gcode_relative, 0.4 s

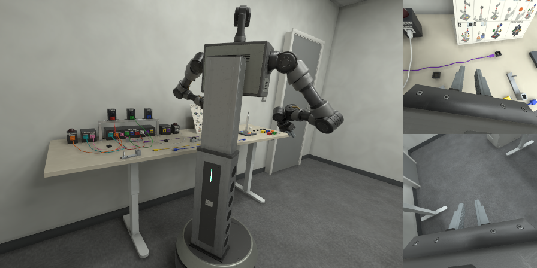R 386 -327 151, 56 -45 -70, -64 -76 -3, 24. L 386 330 153, 55 45 -70, 65 -76 2, 24. Base. Camera -1052 -405 429, 85 47 -23, 50 -87 6

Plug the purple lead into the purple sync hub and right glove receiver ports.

T1 G91 G1 X0.4 Y0.5 Z-0.5
T2 G91 G1 X-0.3 Y0.0 Z-0.1
M100 (base) 0.1 0.0 12.6
